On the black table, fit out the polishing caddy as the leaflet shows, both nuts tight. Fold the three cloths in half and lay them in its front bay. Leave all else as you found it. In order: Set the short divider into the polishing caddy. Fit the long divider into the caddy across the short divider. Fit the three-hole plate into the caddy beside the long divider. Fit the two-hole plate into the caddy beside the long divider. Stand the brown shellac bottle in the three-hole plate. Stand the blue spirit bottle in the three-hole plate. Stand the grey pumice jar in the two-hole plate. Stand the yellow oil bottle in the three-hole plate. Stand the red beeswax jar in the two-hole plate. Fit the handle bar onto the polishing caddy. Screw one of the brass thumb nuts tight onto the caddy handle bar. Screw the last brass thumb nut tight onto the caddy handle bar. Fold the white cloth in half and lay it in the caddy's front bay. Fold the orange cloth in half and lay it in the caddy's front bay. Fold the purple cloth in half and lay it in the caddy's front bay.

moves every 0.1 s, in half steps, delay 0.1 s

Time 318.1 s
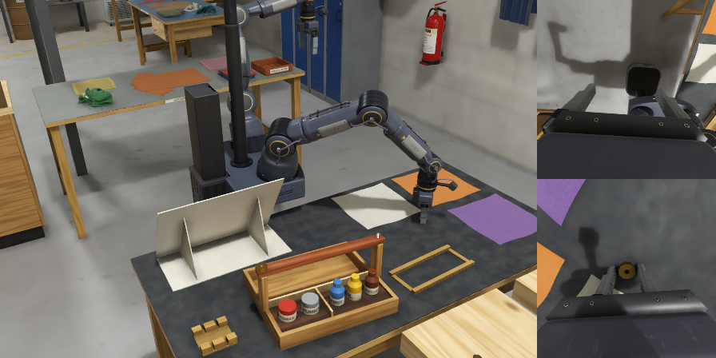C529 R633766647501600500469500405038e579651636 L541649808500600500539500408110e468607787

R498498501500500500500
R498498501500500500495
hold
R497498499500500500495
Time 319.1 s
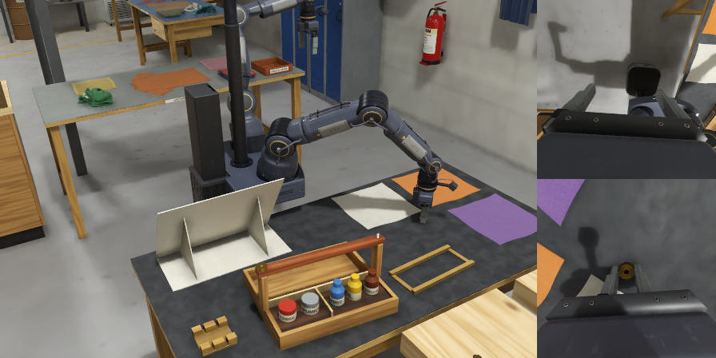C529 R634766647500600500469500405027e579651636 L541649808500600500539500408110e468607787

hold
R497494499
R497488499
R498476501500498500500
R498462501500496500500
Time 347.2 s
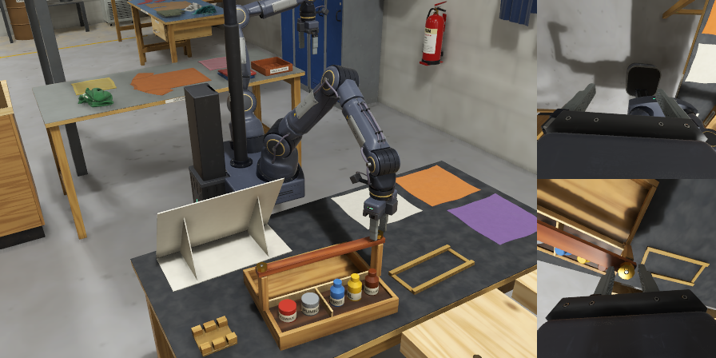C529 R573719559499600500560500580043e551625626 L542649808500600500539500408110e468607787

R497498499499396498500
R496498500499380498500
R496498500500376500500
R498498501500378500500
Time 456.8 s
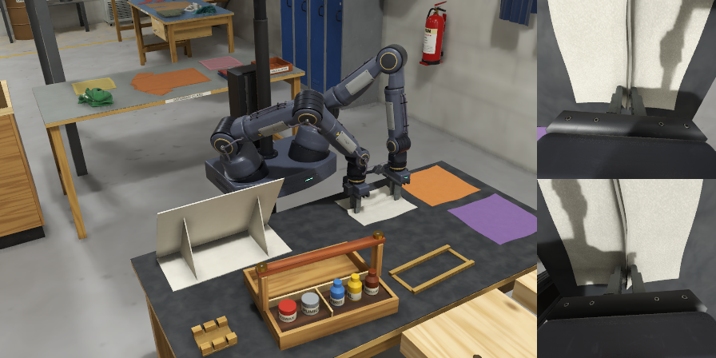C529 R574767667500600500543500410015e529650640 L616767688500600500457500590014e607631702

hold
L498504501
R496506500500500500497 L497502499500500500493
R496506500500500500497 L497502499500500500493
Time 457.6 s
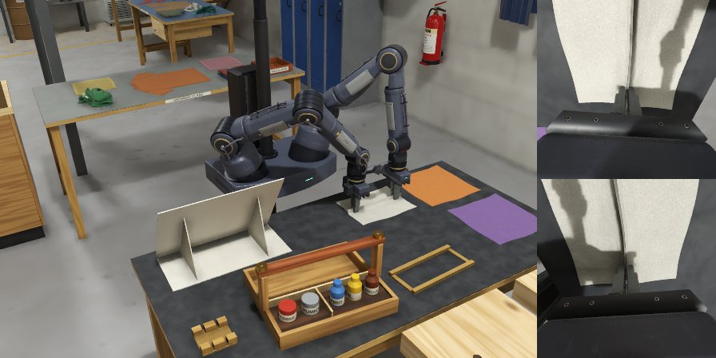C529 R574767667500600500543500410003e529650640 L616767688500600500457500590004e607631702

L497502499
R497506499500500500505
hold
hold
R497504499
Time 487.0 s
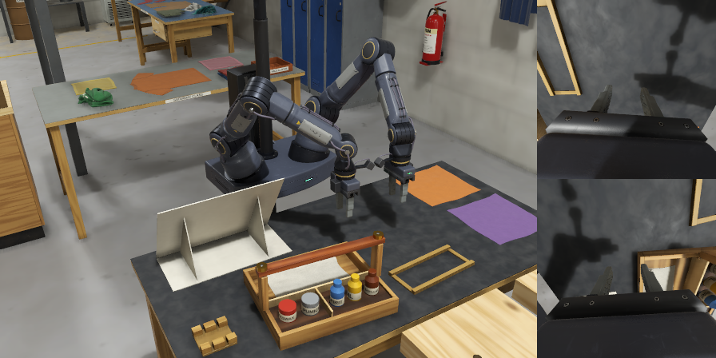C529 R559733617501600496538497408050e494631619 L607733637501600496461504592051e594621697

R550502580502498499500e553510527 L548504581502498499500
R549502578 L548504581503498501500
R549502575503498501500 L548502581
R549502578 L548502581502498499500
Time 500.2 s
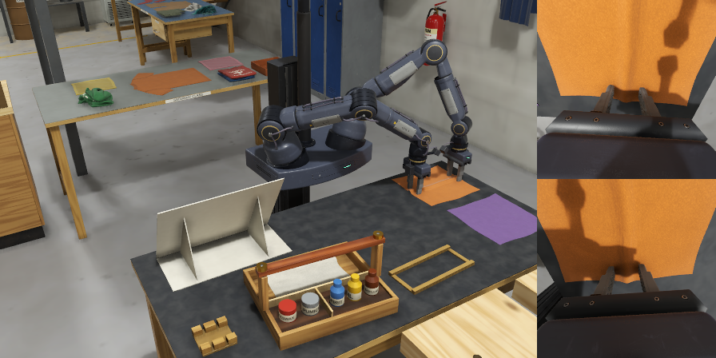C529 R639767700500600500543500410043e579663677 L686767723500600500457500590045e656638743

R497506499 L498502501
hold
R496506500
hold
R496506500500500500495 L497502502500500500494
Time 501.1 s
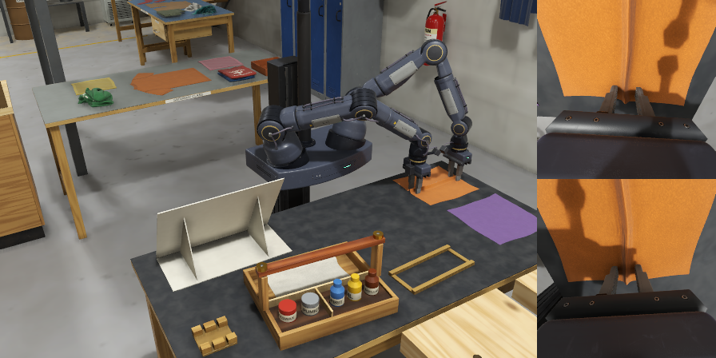C529 R639767700500600500543500410030e579663677 L686767723500600500457500590032e656638743

hold
hold
L498504501
hold
L498502501
hold
hold
hold
hold
hold
hold
L498504501
hold
L498502501
hold
hold
hold
R496504500
hold
R496506500
hold
hold
hold
L498504501
hold
L498502501
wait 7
L498504501
hold
L498502501
hold
hold
hold
R496504500
hold
R496506500
hold
hold
hold
L498504501
hold
L498502501
hold
R496506500500500500495 L498502501500500500494
hold
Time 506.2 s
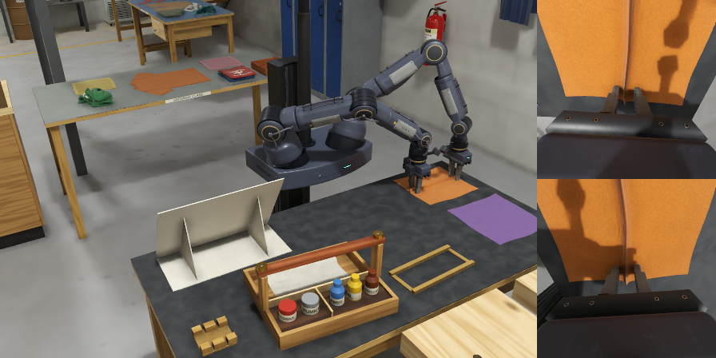C529 R639767700500600500543500410027e579663677 L686767723500600500457500590026e656638743

hold
R496504500500500500497 L498504501
R496506500
L497502502
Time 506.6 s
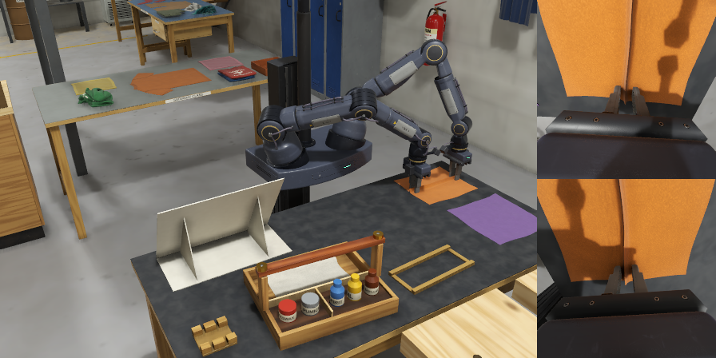C529 R639767701500600500543500410019e579663677 L686767723500600500457500590020e656638743

R496506500500500500495 L497502502500500500494
hold
L498504501
R496504500
R496504500498500501496 L498502501500500500493
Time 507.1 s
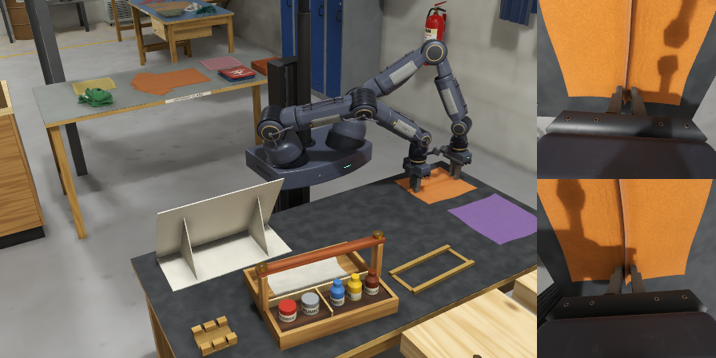C529 R639767701501600500543500410014e579663677 L686767723500600500457500590015e656638743

R496506500 L498502501500500500493
R496506500500500500497 L497502502500500500495
hold
R497506499500500500497 L497504502
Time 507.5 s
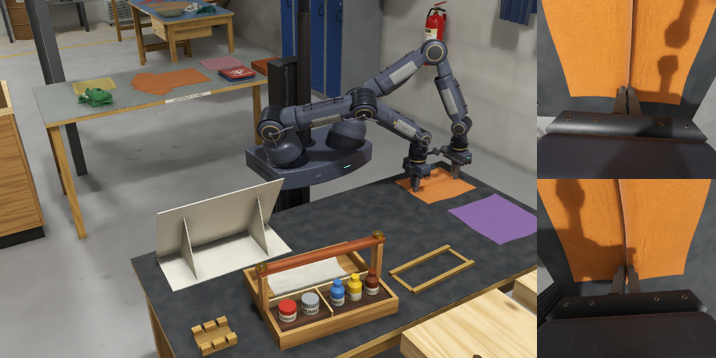C529 R639767701500600500543500410006e579663677 L686767723500600500457500590003e656638743

hold
hold
L497502502
R497504499
R497504499500500500505 L497504502
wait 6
R496500500 L497500502
R496494500 L497492502
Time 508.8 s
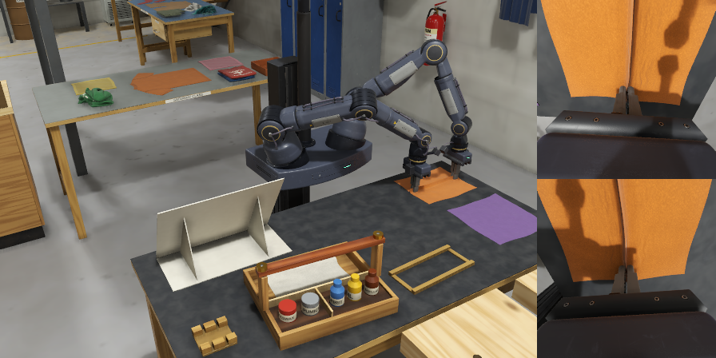C529 R639767701500600500543500410003e579663677 L686767723500600500457500590003e656638743

R497482499 L497480502
R497468499 L498468501
R496454500 L497456499
R496446500 L497446499
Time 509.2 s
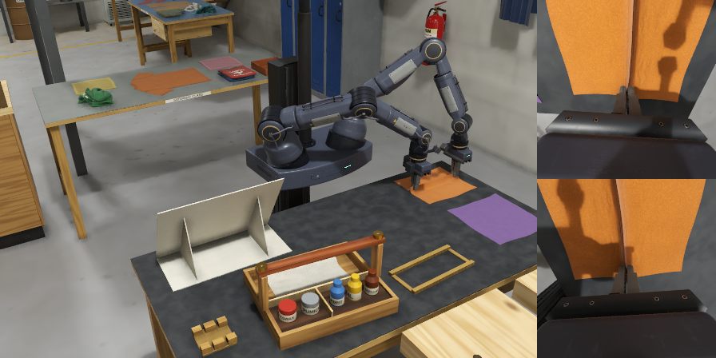C529 R639763700500600500543500410003e578661677 L686763723500600500457500590002e654636744

R496438500 L498438501
R497434502 L498434501
R498430501 L497430499
R498432497 L496430498
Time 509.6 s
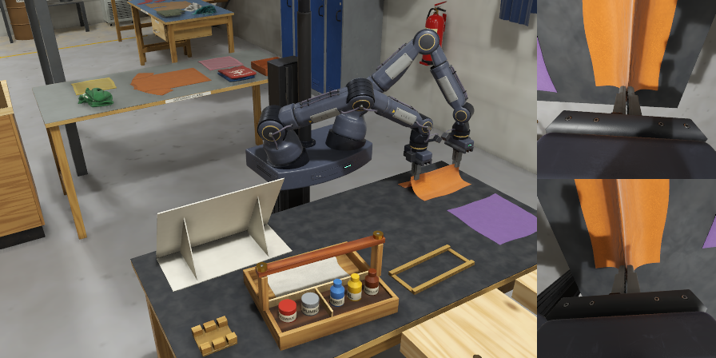C529 R639751701500600500543500410003e575653676 L686751723500600500457500590002e648628747

R497430488 L497428488
R497430476 L497430476499500498500
R494432459499500498500 L497432460
R492434447 L492434447499500498500
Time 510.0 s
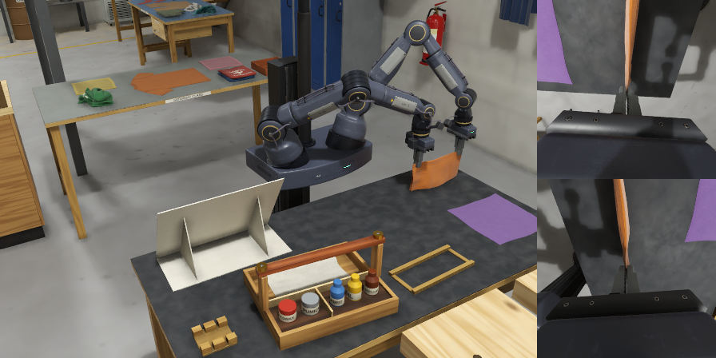C529 R639735697500600500543500410003e569644674 L686735720500600500457501590002e638619750

R478448439497500499500 L479446438497500499500
R463464434495502499500 L466464434496500498500
R448482431495502499500 L451482429495502499500
R440492431495502499500e451470452 L441492428495502499500
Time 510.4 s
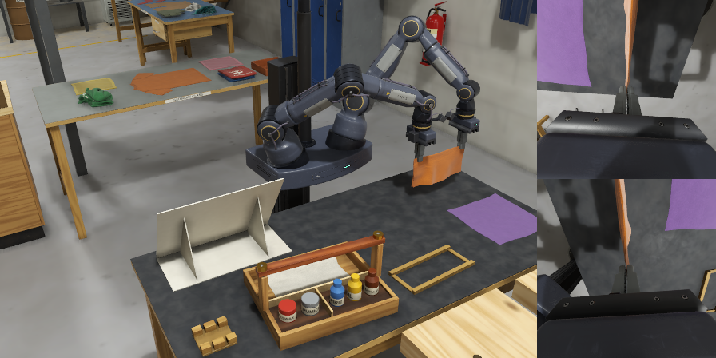C529 R634725684502600497543497410003e560636666 L681725706501600498457503590002e634616748

R436498431e448474452 L438498427496502498500
R435498429497502499500 L436498427496502498500
R434498428495502499500 L436498427496502498500
R436496431 L438498430495502499500
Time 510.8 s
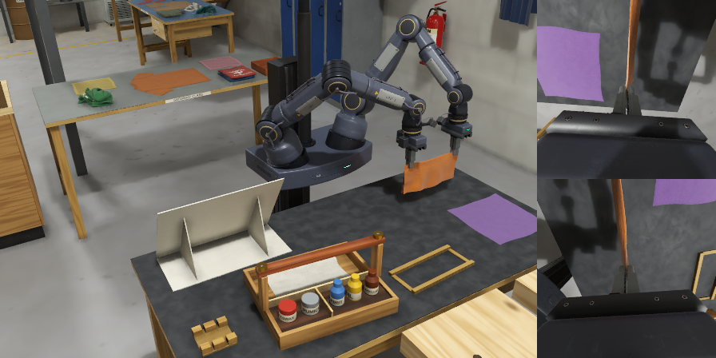C529 R621725669503600495541494409003e548630657 L668724691503600495458506591002e633615743

R437496433496502500500 L438498430495502499500
R435498429495502499500 L436498427495502499500
R435498429 L438496427
R435498429496502498500 L437496428496500498500
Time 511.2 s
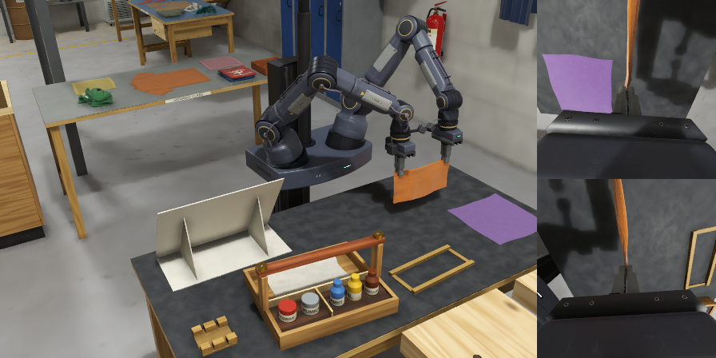C529 R609724656503600492541491409003e539626653 L657724677503600492460509591002e632616738

R435498429495502499500 L436496427495502499500
R436496431495502499500 L437498428495502499500
R435496429 L437498426495502499500
R435498429496502498500 L438498427495502496500
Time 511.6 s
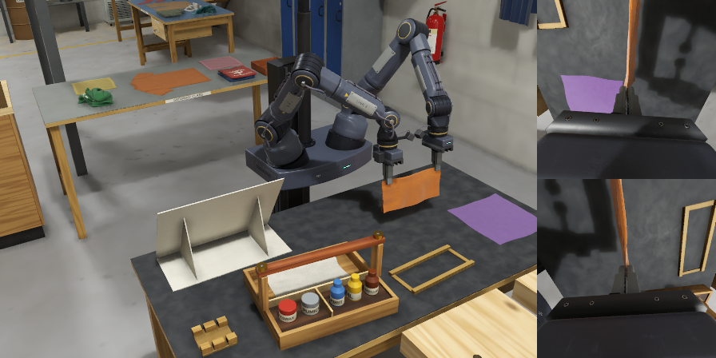C529 R594724639505599488539487409003e524622648 L642724660504599489460512591002e630617726

R436498431495502499500 L439498429496502498500
R436498431495502499500 L438496430495502499500
R436498431495502499500 L439496429495502499500
R436498431 L438498427495502499500
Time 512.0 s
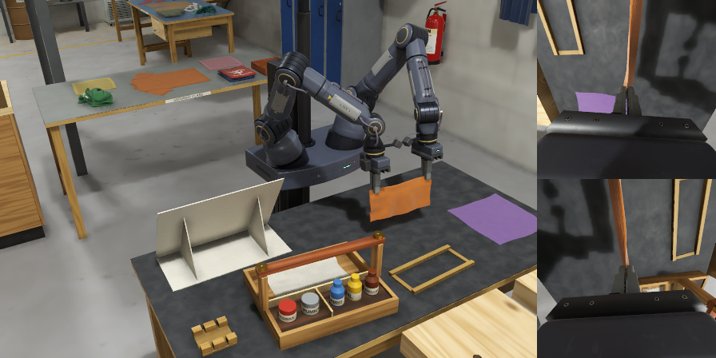C529 R583724626506599486538485409003e516621647 L631724646506599487462515591002e627619717

R436496431495502499500 L437498428495502499500
R438496430 L437498428
R436496431495502499500 L439496429496500498500
R436498431e455508487 L439498429493502497500
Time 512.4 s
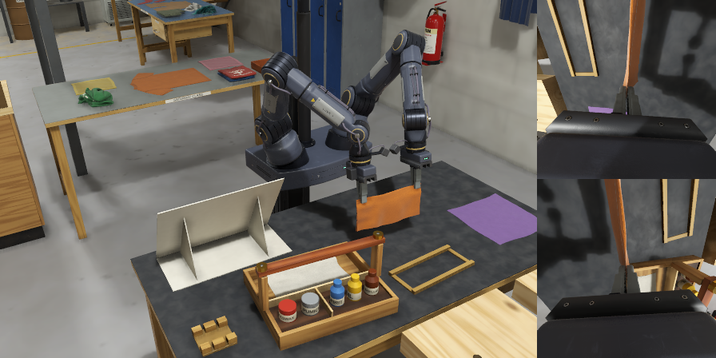C529 R568723609507598483537481409003e504620645 L616724629506598484463518591002e620623703

R436498431495502499500 L438498430493502497500
R438498430495502499500 L439496429495502499500
R438496430495502499500 L441496428495502499500
R440496434495502499500 L442498430
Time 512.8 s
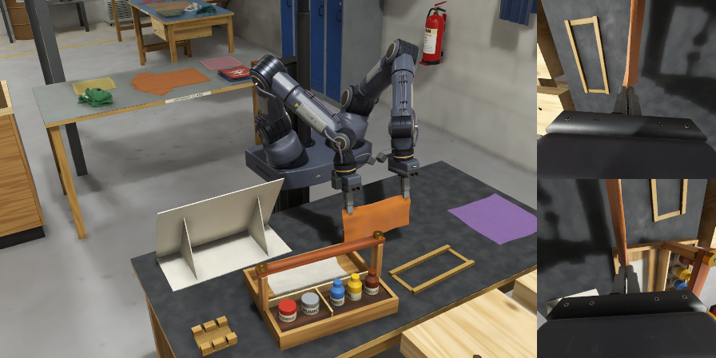C529 R554723594508598479535478409003e495622643 L603723613508598480464521591002e611629692

R443498439 L443498436496502498500
R447498443496502498500 L449496442496502498500
R455496452 L457496451495500499500
R467496464496500500500 L470498465495500499500
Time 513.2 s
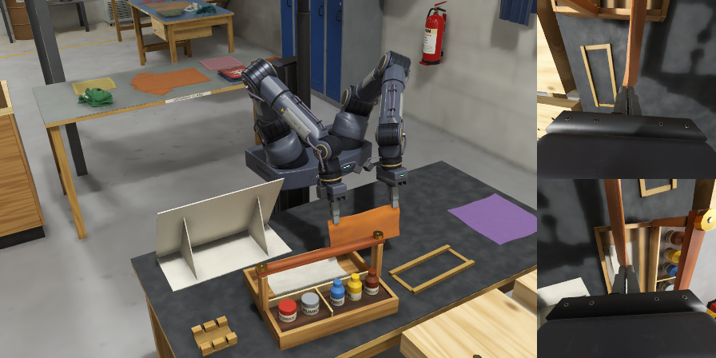C529 R542723581509597477534475409003e489624641 L591723600509597478466524591002e603636683

R478498478 L480498477
R488498488 L490498487
R495498496 L495498496
R497498499 L499498498
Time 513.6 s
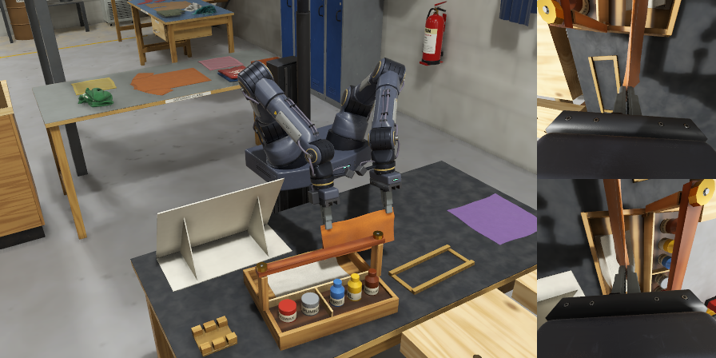C529 R538723576509597476534474410003e488625641 L587723595509597476466526590002e600638680

hold
hold
hold
hold
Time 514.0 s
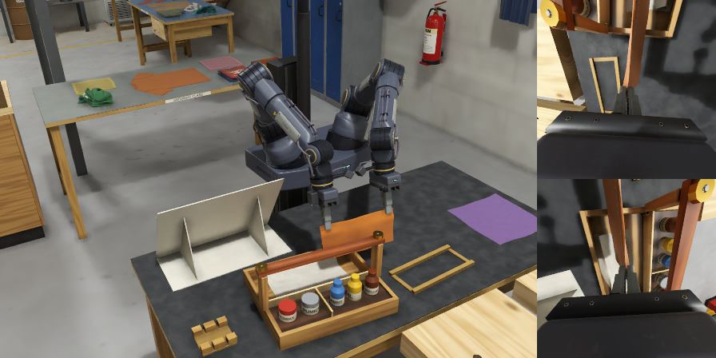C529 R538723576509597476534474410003e488625641 L587723594509597476466526590002e600639680

hold
R503498505 L504498507
L507498508
R503496505
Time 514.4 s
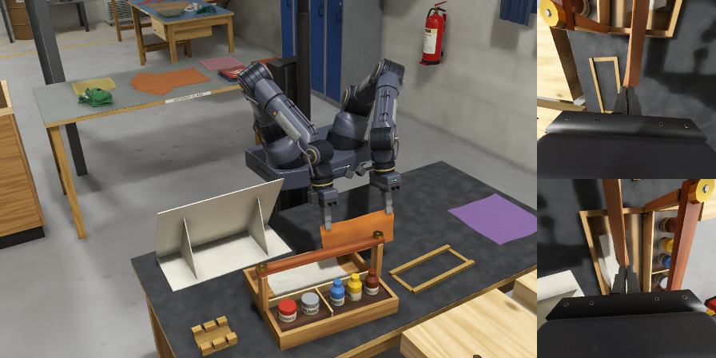C529 R538723576509597476534474410003e488625641 L587723595509597476466526590002e601638680

hold
hold
hold
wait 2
B500497500
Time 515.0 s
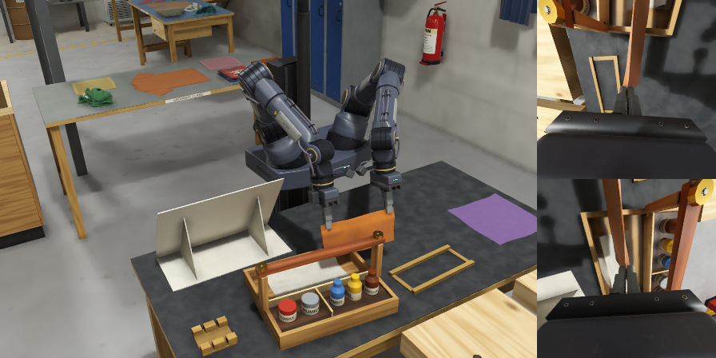C529 R539723576509597476534474410003e488625641 L588723595509597476466526590002e601638680

B500486500
B500471500
B501458500
L492500498 B501448500
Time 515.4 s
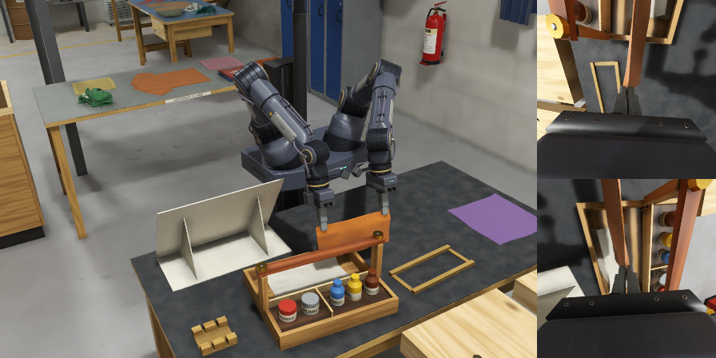C529 R530723571509597476534474410003e479625635 L579723590509597476466526590002e592638675

B501442500
B501440500
B501442500
B501450500
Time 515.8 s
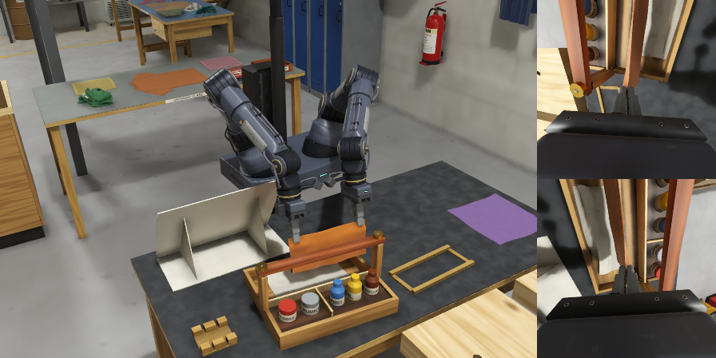C529 R511723559509597476534474410003e463625625 L560723578509597476466526590002e575638665

B500460500
B500474500
hold
hold
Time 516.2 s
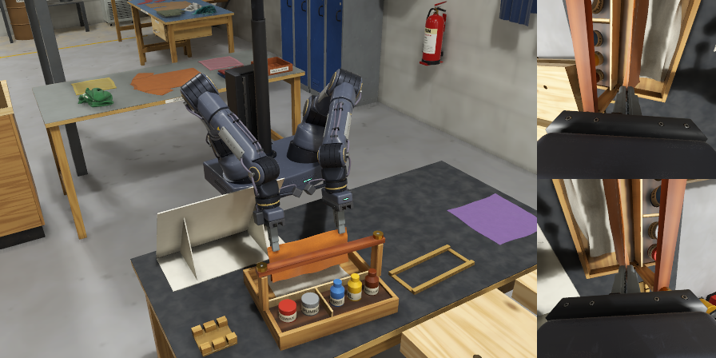C529 R498723552509597476534474410003e448625616 L547723570509597476466526590002e560638656

hold
hold
hold
hold
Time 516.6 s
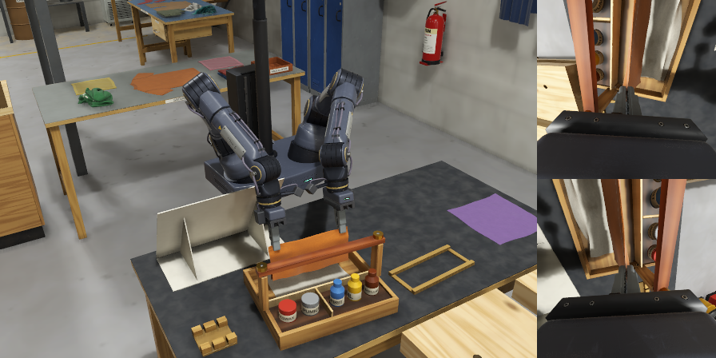C529 R499723552509597476534474410003e449625616 L548723570509597476466526590002e561638656

hold
hold
hold
hold
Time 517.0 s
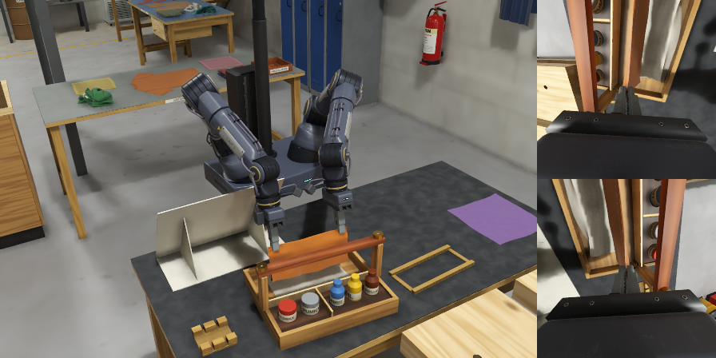C529 R498723552509597476534474410003e448625616 L547723570509597476466526590002e560638656

hold
R503500501497500499500 L503500501497500499500
R505502497495500499500 L505502497496500498500
R507506491492500498500 L508506490493500497500
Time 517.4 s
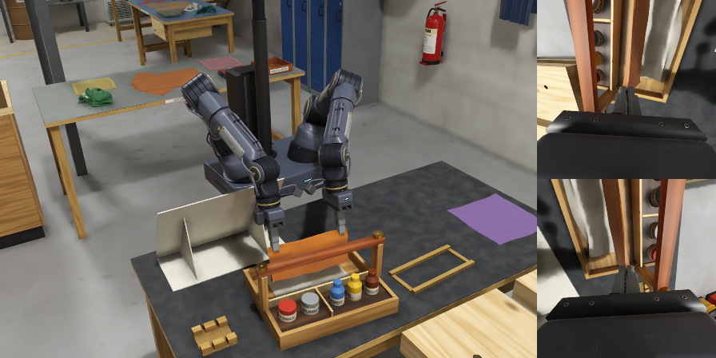C529 R499723552509596475534473410003e448625616 L548723570509596475466526590002e560638656

R509510483489500497500 L509510483489500497500
R513516478488500495500 L511516479485500495500
R515516477485500495500 L515518477484500493500
R515516477483502494500 L513518476483502494500
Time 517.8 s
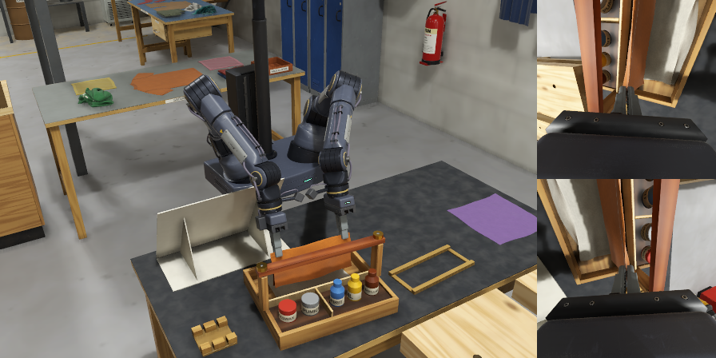C529 R501727547512593466533464413003e451626614 L550727565513593467467536587002e559640655

R515516477483502494500 L513516476483502494500
R513518478485500495500 L513518478485500495500
R510518482488500495500 L510518482488500495500
R506520487491500496500 L508520486491500496500
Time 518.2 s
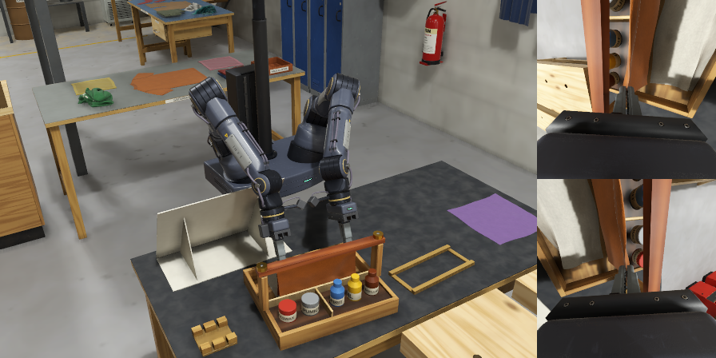C529 R503731542516589457531454417003e455628613 L552731560516589457469546583002e558642653

R506520490493500497500 L507520489493500497500
R505520492495500499500 L505520492495500499500
R502518496496500498500 L502518496495500499500
R500512504 L500514504497500499500
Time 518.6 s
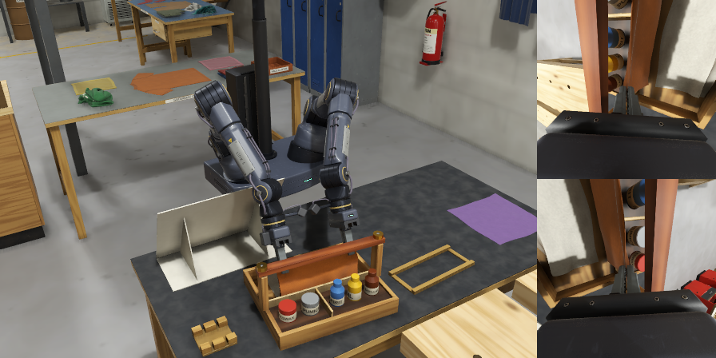C529 R504735540517587454530451418003e457629611 L553735558517587454470549582002e557644652

R496508509501500502500 L497510511502500499500
R495506515504500502500 L496506516503500501500
R494506517504500502500 L495506519504500502500
R495504519503500501500 L495504519504500502500
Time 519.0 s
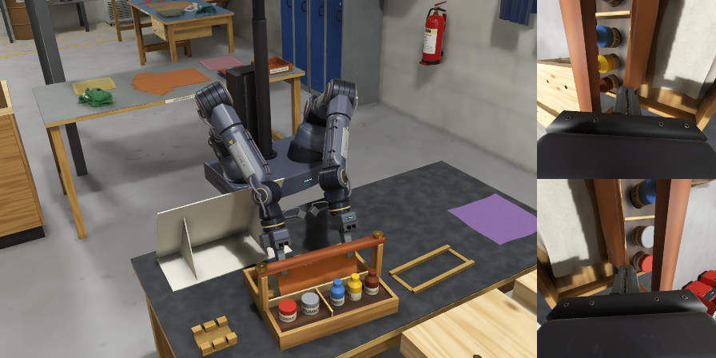C529 R503738542517588455531452418003e458630611 L552738560517588455470548582002e556644652

R495504519504500502500 L497504518504500502500
R495504519505500501500 L495504519505500501500
R494506517505500501500 L495504519
R492506518504500502500 L493506520505500501500
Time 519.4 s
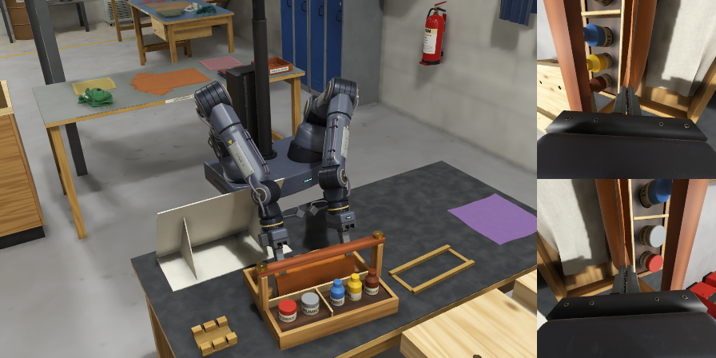C529 R502739545516589458531455416003e457629611 L551739563516589458469545584002e556643652

R493506520505500501500 L493506520505500501500
R494504522507500503500 L495506519507500503500
R493504520507500503500 L493504520507500503500
R493506520505500501500 L494506522507500503500
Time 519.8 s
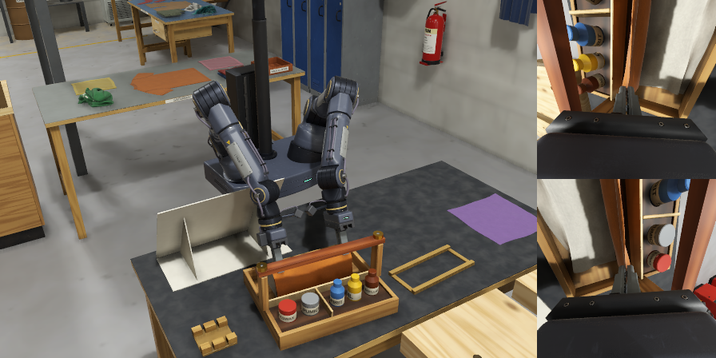C529 R501740549514592462532460414003e456629611 L550740567514592462468540586002e557642653

R493506520505500501500 L494506522505500501500
R493508520507500503500 L495508519505500501500
R493508520505500504500 L495510519505500501500
R494512522504500502500 L495514519505500501500
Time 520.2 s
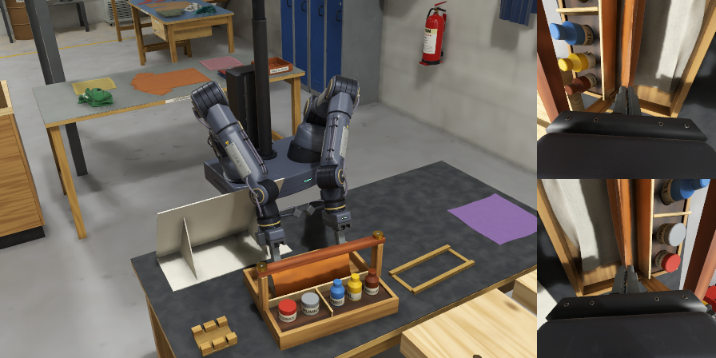C529 R499742552513593466532464413003e455629611 L549742570513593466468537587002e557642653

R494514522504500502500 L494516522504500502500
R495518519504500502500 L494516522504500502500
R495518519504500502500 L493516520504500502500
R493518520504500500500 L493518520
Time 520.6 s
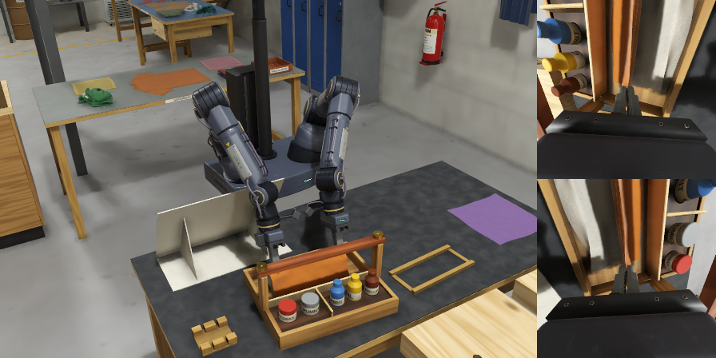C529 R498746556511594469533467412003e456630611 L547745574512594469467534588002e558642653

R493516520504500500500 L493520520503500501500
R496516516503500501500 L496518516503500501500
R497518514 L498518515503500501500
R497520514501500502500 L498518513503500501500
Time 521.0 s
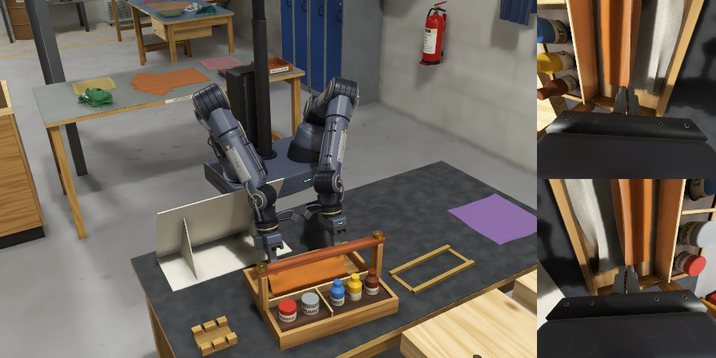C529 R497750559511595471533469411003e456631610 L546750577511595471467531589002e557643652

R495518512 L497518511
R497518511501500502500 L497518511
R497518511 L497518511501500502500
R497518511 L497518511
